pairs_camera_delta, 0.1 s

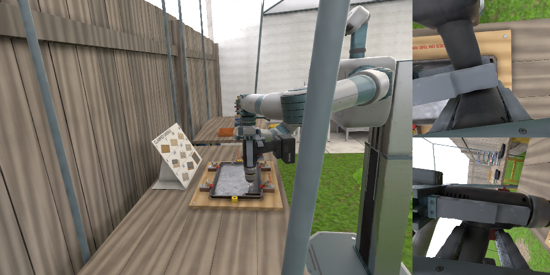R 234 60 1069, -3 28 -96, 10 96 28, 51. L 191 103 1098, 7 96 28, -10 29 -95, 57. Base. Camera 1372, -8 -96 -27

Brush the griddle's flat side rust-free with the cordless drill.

R: position x=+2 y=-2 z=-2 rotation rx=+0.0 ry=+0.1 rz=-0.3 grip=-10 | L: position x=+4 y=+11 z=+0 rotation rx=-0.8 ry=-0.2 rz=-0.3 grip=-10 | base forward=+0 left=+0 turn_left=+0.0
